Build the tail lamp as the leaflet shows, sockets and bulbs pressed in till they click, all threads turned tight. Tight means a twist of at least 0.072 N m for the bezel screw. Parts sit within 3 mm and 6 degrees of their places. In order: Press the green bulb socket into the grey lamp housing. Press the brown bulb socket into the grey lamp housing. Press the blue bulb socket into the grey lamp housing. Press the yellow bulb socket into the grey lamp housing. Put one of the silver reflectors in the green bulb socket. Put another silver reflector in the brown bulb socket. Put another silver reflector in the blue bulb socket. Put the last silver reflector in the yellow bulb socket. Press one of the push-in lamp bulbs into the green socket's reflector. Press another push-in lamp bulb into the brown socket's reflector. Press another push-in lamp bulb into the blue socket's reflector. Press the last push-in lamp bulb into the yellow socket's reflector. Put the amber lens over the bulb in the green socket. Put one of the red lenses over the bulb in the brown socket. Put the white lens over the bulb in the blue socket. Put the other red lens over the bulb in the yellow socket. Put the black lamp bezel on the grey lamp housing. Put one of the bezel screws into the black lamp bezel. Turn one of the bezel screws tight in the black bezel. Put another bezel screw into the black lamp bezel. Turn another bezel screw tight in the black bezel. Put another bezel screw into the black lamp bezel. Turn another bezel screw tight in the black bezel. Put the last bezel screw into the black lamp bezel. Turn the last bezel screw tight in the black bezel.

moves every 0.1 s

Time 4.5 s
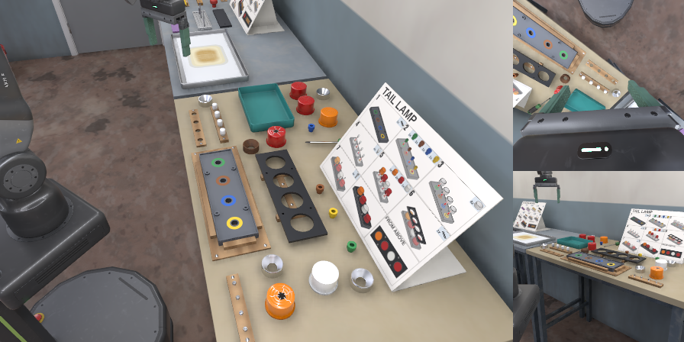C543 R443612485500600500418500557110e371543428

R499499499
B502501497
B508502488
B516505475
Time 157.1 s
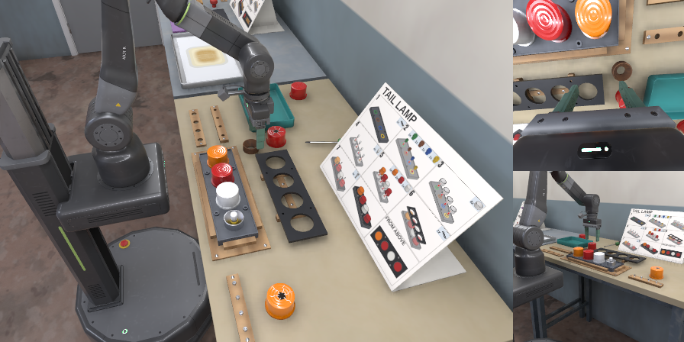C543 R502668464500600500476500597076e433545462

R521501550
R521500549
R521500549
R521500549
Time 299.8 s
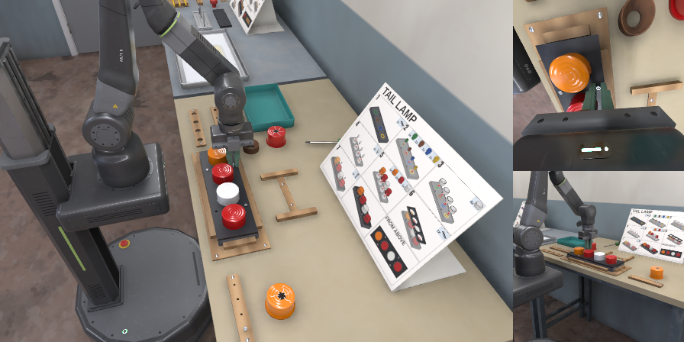C543 R484681447500600500600500507007e434545458

R501501499500556499500
R501501499500556499500
R501501499500556499500
R501501499500556499500
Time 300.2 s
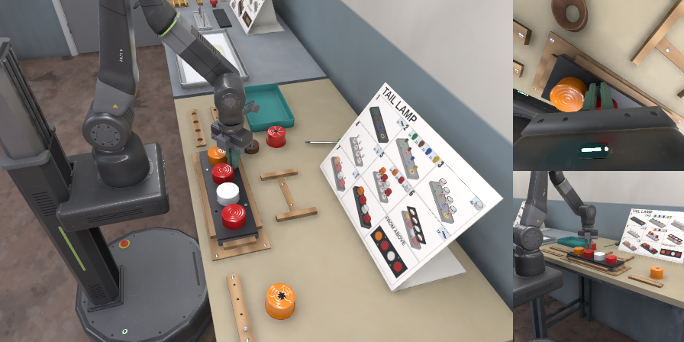C543 R484681447500600500572500431007e434545458

R500501499500553499500
R500501499500534500500
hold
hold
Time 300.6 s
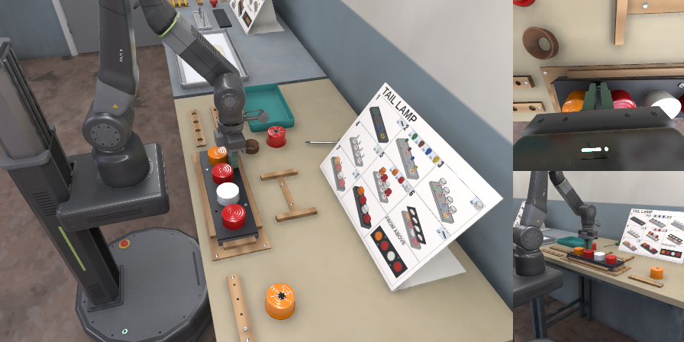C543 R484681447500600500530500405007e434545458

hold
R501501499499500500510
R501501499499500500507
hold
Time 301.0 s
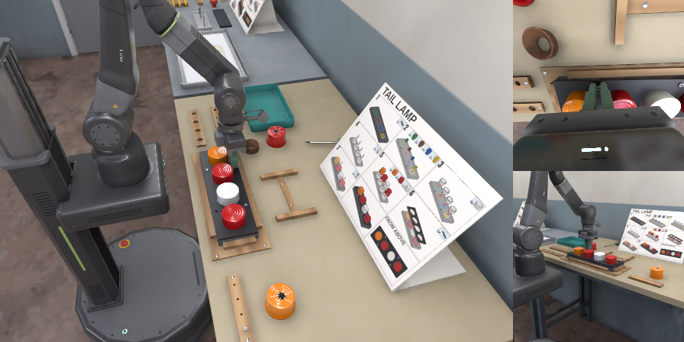C543 R484681447500600500530500405007e434545458

hold
hold
hold
R499499500500488499500
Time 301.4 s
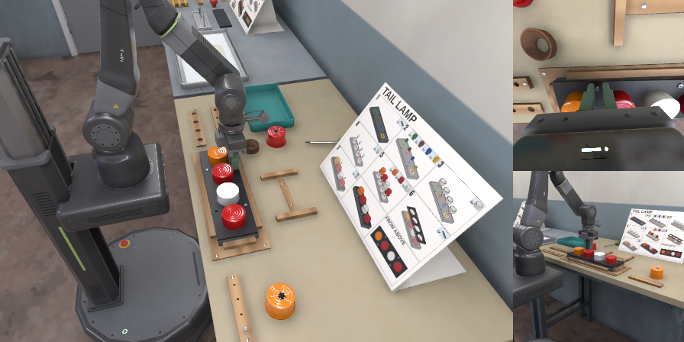C543 R485681447500600500532500405014e435546458

R499499500500466500500
R499499500500450500500
R500500501500444500500
R499500500500444500500
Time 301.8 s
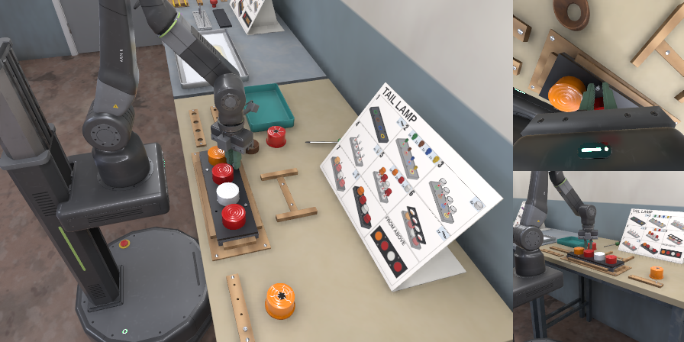C543 R484681447500600500587500451014e434545458

R499500500500444500500
R500499500500444500500
R500499500500444500500
R499500500500444500500
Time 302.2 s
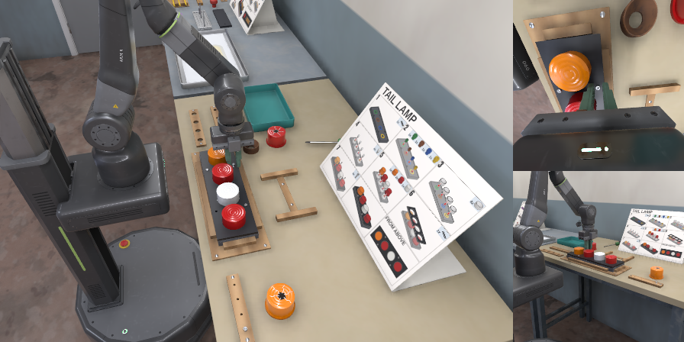C543 R485681447500600500598500521014e434545458

R499500500500444500500
R500499500500444500500
R500499500500444500500
R499500500499444500500
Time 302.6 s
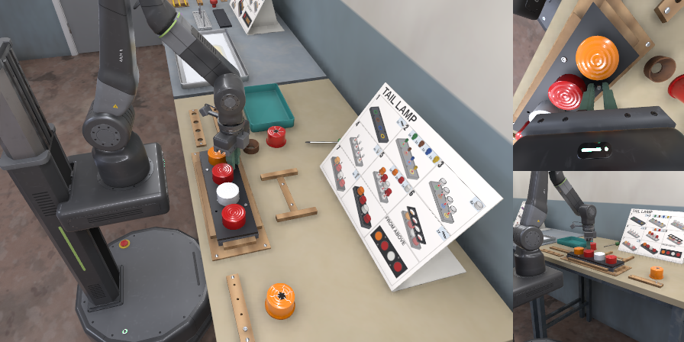C543 R484681447500600500540500592014e434545458

R499500501499444500500
R499500501500444500500
R500499500500444500500
R500499499500444500500
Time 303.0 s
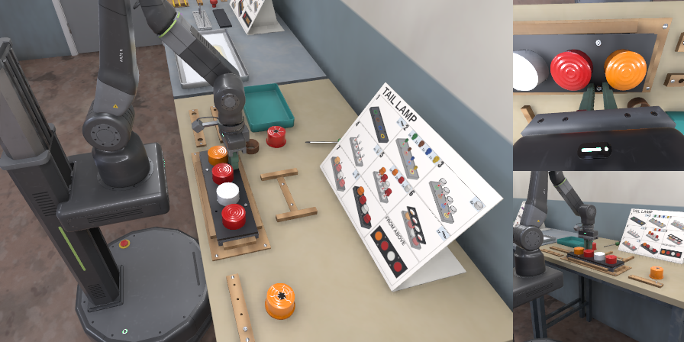C543 R484681447501600500459500591014e434545458

R500500500500444500500
R499500500499444500500
R499499500499444500500
R499499500500444500500
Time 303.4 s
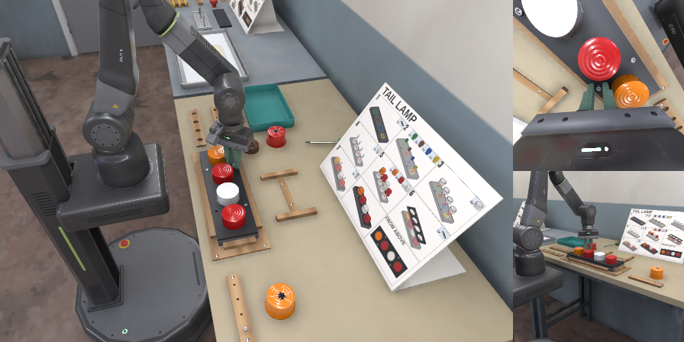C543 R484681447500600500405500530014e434545458

R500500500500444500500
R500500500500444500500
R500500501500444500500
R499499500500444500500
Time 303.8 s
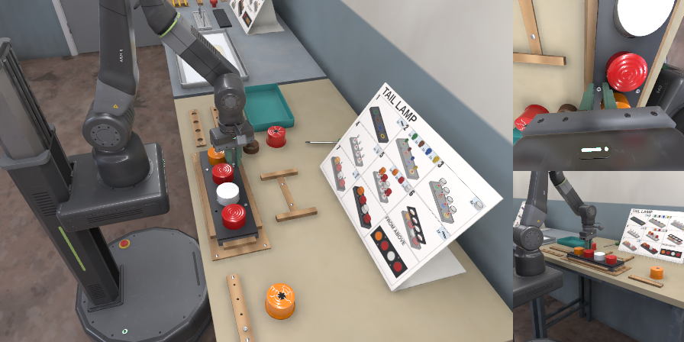C543 R485681447500600500414500450014e434545458

R499499500500444500500
R499500500500444500500
R500500500500444500500
R500500500500456500500
